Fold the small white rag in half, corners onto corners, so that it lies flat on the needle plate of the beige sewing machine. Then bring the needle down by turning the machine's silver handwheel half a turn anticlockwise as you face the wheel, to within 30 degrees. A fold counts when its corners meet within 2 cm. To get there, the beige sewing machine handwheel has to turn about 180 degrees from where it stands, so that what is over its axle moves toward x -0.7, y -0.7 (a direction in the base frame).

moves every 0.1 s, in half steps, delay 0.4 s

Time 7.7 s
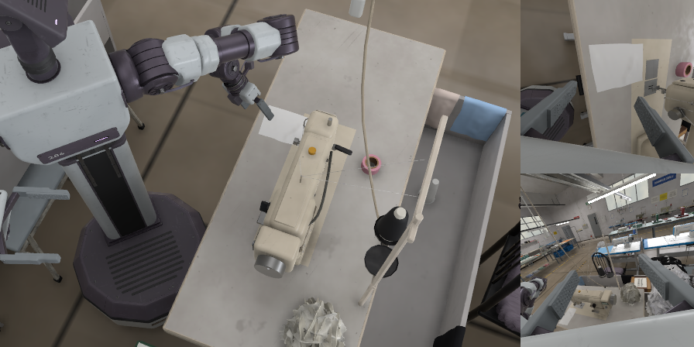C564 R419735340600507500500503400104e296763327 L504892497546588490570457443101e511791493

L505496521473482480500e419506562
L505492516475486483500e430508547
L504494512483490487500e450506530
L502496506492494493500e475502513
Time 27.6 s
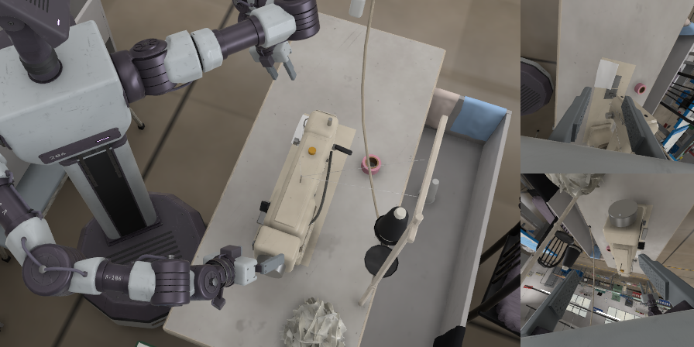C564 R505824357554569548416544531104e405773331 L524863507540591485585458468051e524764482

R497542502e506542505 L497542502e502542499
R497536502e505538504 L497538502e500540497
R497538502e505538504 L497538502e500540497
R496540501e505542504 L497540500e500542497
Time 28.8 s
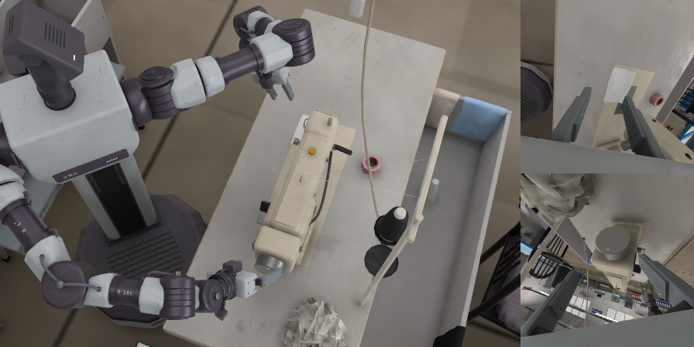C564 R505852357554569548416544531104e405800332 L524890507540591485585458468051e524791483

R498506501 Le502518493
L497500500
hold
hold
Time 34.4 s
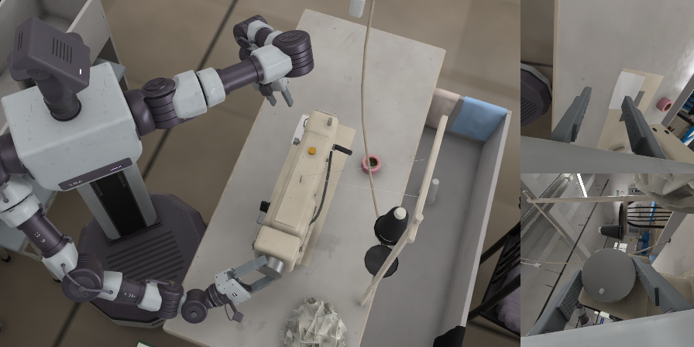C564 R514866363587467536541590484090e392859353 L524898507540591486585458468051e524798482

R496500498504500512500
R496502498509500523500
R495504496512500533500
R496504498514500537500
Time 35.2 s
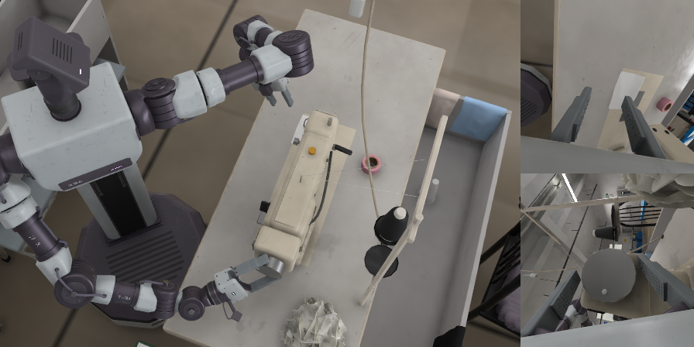C564 R514867363592480534524597491100e386857346 L524898507540591485585458468051e524798482

R496502501514500537500e509458468
R497502502514498537500
R496502501514498539500
R497502502514500539500
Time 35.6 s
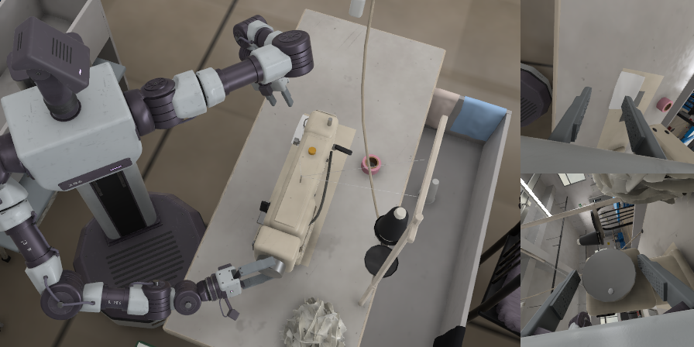C564 R514869363594503533496600501100e383852339 L524898507540591485585458468051e524798482

R497502502513500538500
R495502504514500537500
R496500501514500537500
R496502501514500539500
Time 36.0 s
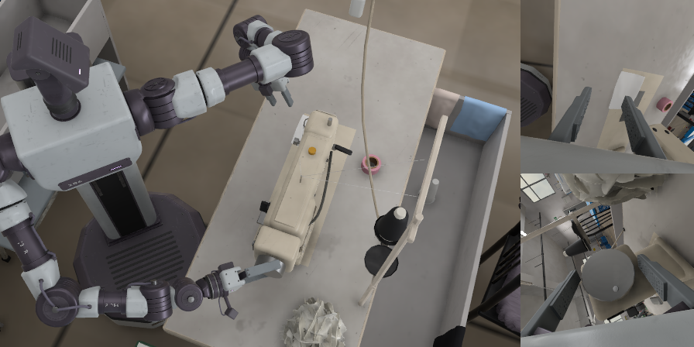C564 R513869362590525535469594512100e386842333 L524898507540591486585458468051e524798482

R495500504514498539500
R495500504514498539500
R495500506513500538500
R495500506513500538494
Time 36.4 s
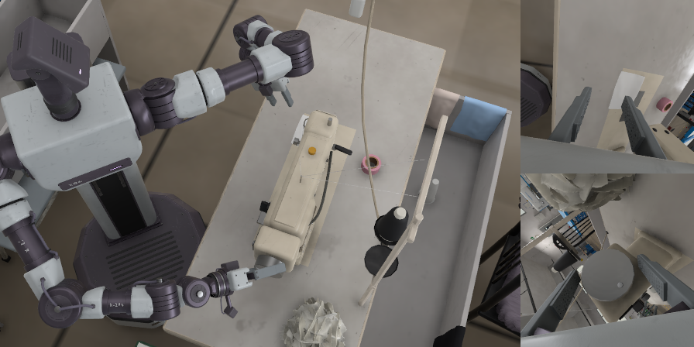C564 R513870363581545538445581521100e394832331 L524898507540591486585458468051e524798482

R495502506513500535500
R496500505511500529500
R495498504506500518500
hold
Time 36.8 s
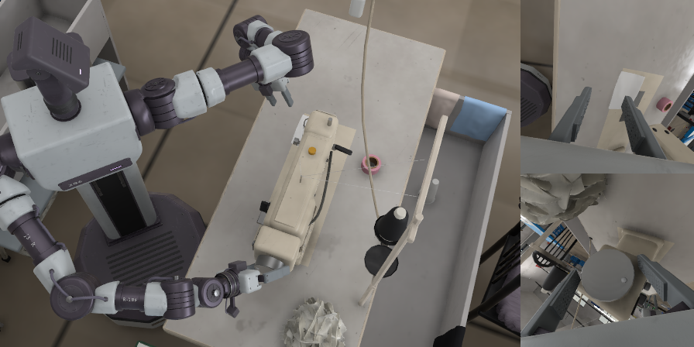C564 R513871363566562544425560528100e405820335 L524898507540591486585458468051e524798482

hold
R495498504500500500476
R497498502
hold
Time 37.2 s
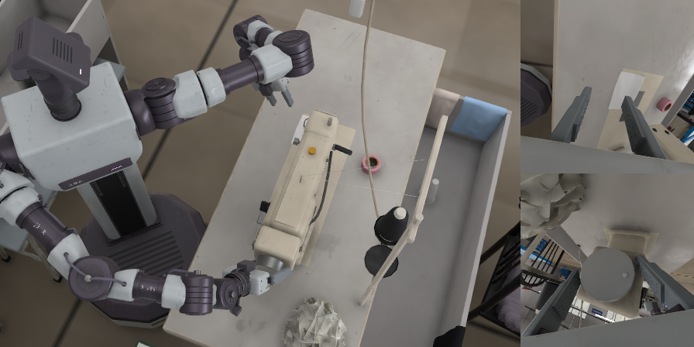C564 R513871364554569548416544532094e413813340 L524898507540591485585458468051e524798482

hold
hold
hold
hold
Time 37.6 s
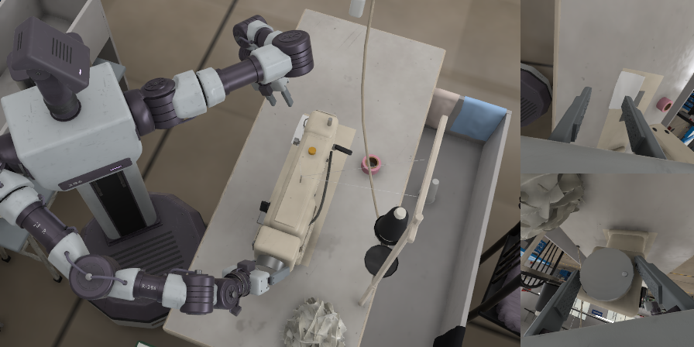C564 R512871364554569548416543532082e413812340 L524898507540591486585458468051e524798482

hold
R497498502498498497500
R497498502495498486500
R498498501489498476500
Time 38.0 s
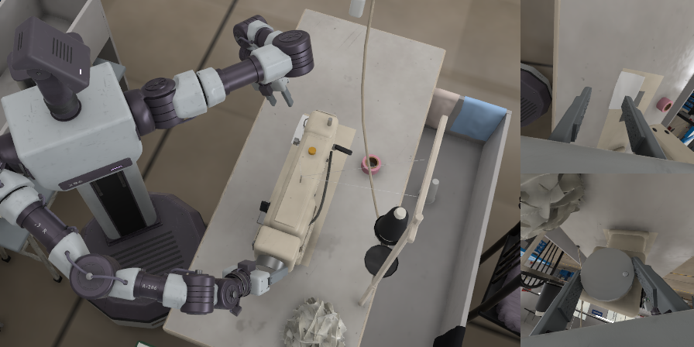C564 R512871364554569548416544532079e413813340 L524898507540591486585458468051e524798482

R498496501488498467500
R498496501486498463500
R500496500487498462500
R500494500487498462500
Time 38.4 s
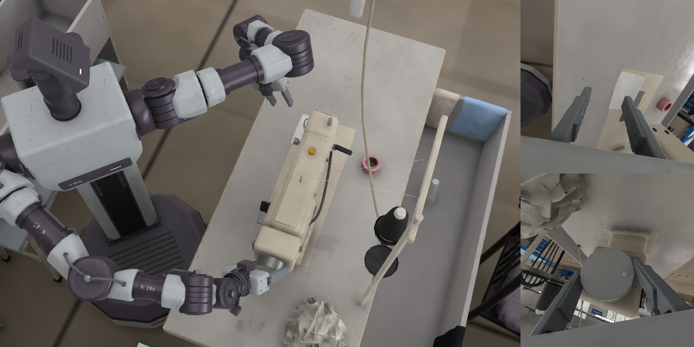C564 R513871364558567546419549531079e408817337 L524898507540591485585458468051e524798482

R500494500486498461500
R500494500486498461500
R500494500486498461500
R500494500484500462500
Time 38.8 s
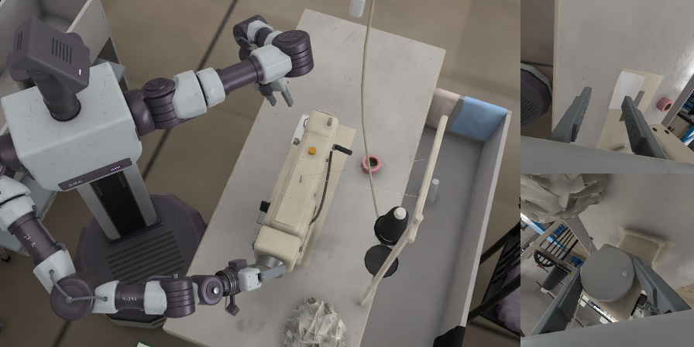C564 R513871364574554540434571525079e397829332 L524898507540591486585458468051e524798482

R500492500486500463500
R498492501484500462500
R498492501486500461500
R498492501486500461500
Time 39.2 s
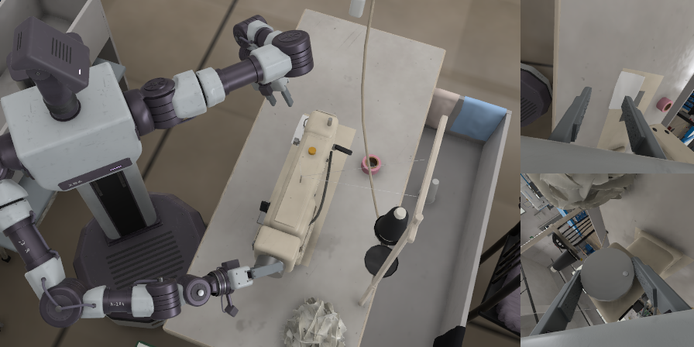C564 R514870363586535536457589516079e388841333 L524898507540591485585458468051e524798482

R498492501487500462500
R498490501486500463500
R498490501486500461500
R498490501486500461500
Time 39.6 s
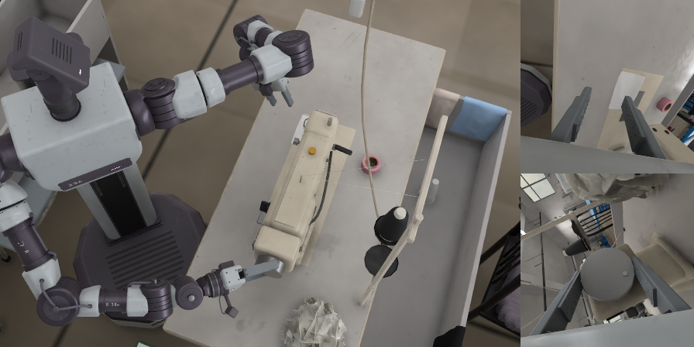C564 R514869363593514533483598506079e384850337 L524898507540591485585458468051e524798482

R498490501487502462500
R497490502487502462500
R498490501488500464500
R497490502489500468500
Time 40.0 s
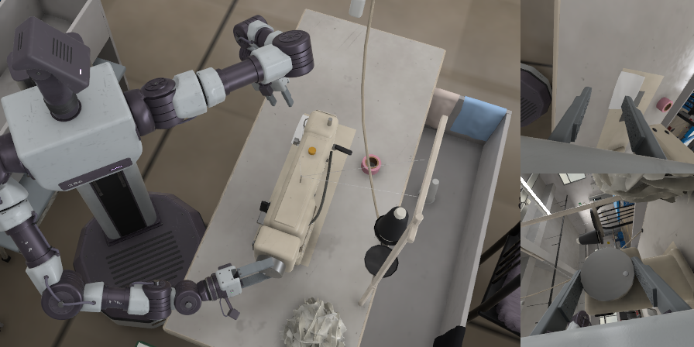C564 R514868363594491534511599495079e385856344 L524898507540591486585458468051e524798482

R497490502494500482500
hold
R498492501
hold
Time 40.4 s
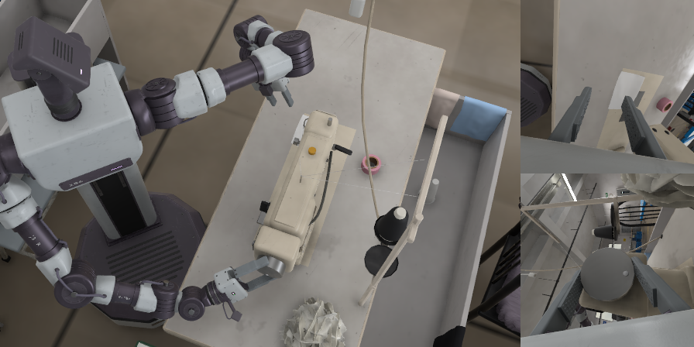C564 R514868363589471536536592486079e391859352 L524898507540591486585458468051e524798482

hold
R498492501500502497521
hold
hold
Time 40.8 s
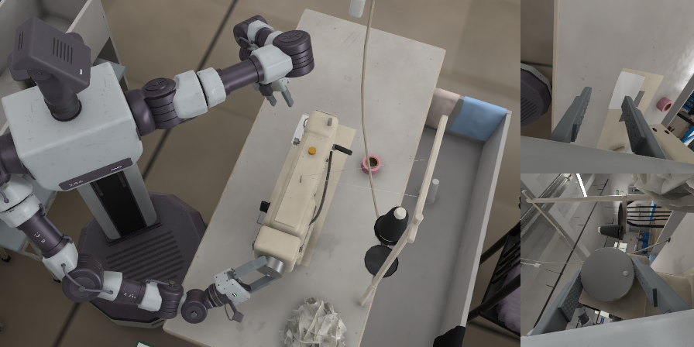C564 R514868363587467536540590484079e392859353 L524898507540591486585458468051e524798482

hold
hold
hold
R496500501500500500504
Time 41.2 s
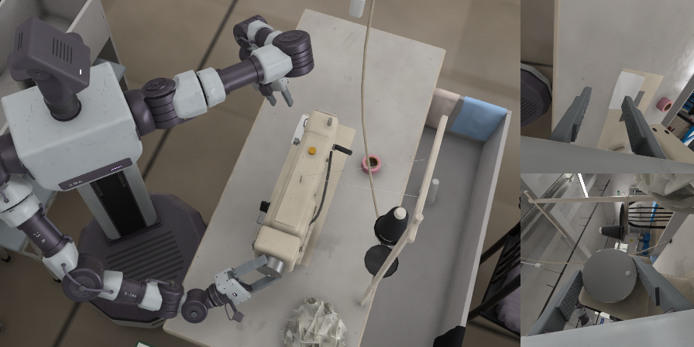C564 R514866363587466536541590484091e392859354 L524898507540591486585458468051e524798482

R484504495
R469508488501500502500
R449514475503500508500
R433516467505500514500
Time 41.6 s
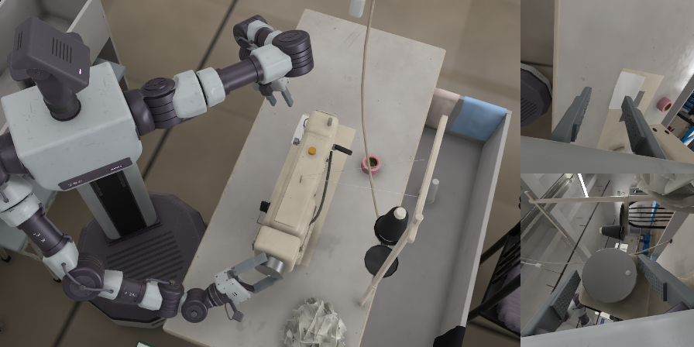C564 R514867363587466535541590484100e392859354 L524898507540591486585458468051e524798482

R424514461507498520500
R430510465509498523500
R456504480506500515500
R482500496
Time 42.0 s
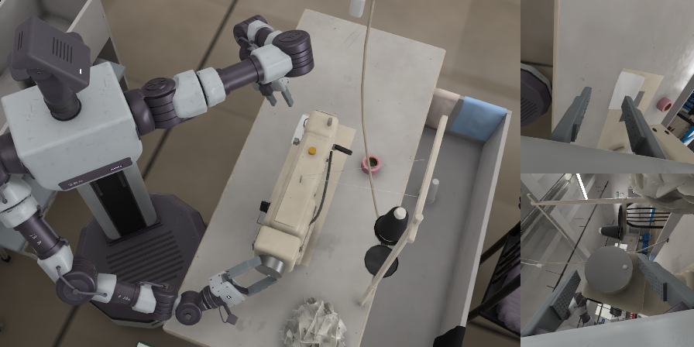C564 R507869360589469535537592485101e381861348 L524898507540591485585458468051e524798482

hold
hold
hold
hold
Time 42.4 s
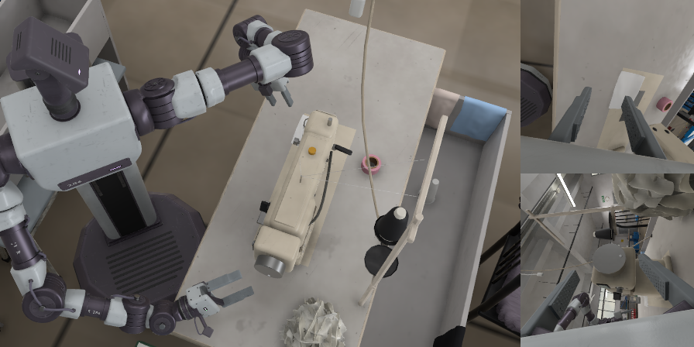C564 R495871354592479534526596490104e369860340 L524897507540591486585458468051e524798482

R496498498
R496498498
hold
hold
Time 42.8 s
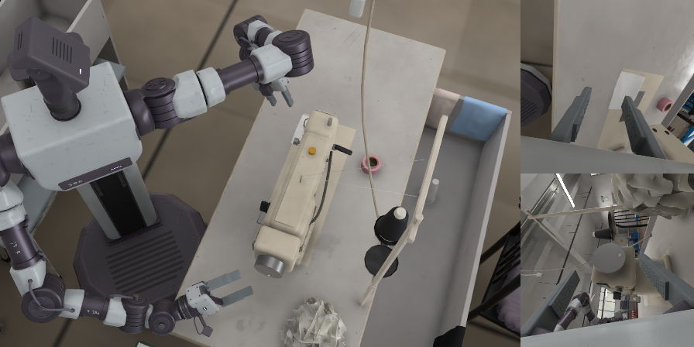C564 R496871354592479534526596490104e369860340 L524898507540591485585458468051e524798482

hold
hold
hold
hold
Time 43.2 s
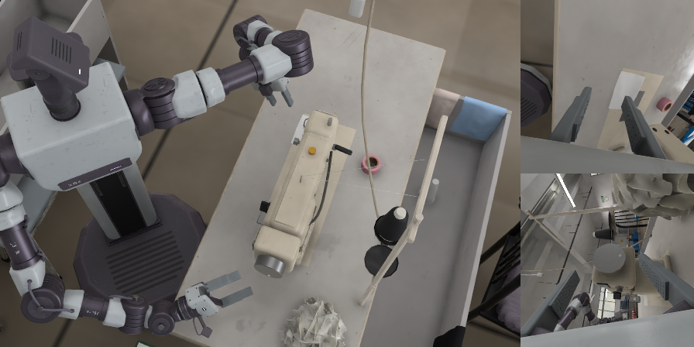C564 R495871353592479534526596490104e369860340 L524898507540591486585458468051e524798482

hold
hold
hold
hold
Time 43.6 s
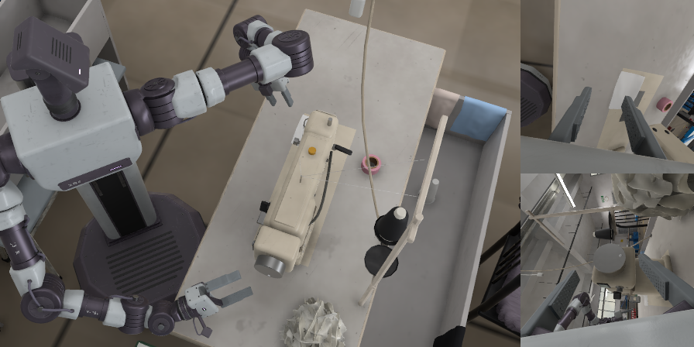C564 R495871353592479534526596490104e369860340 L524898507540591486585458468051e524798482

hold
hold
hold
hold
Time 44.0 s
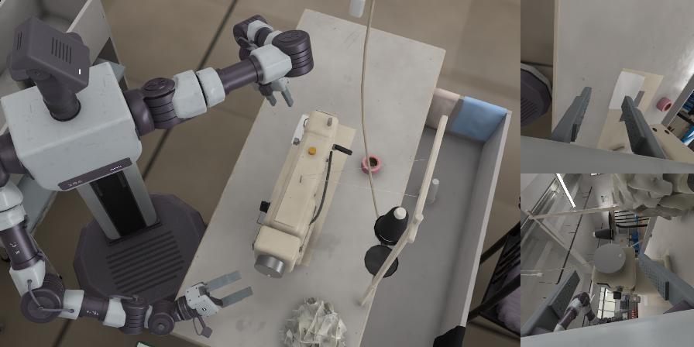C564 R495871353592479534526596490104e369860340 L524898507540591486585458468051e524798482

done
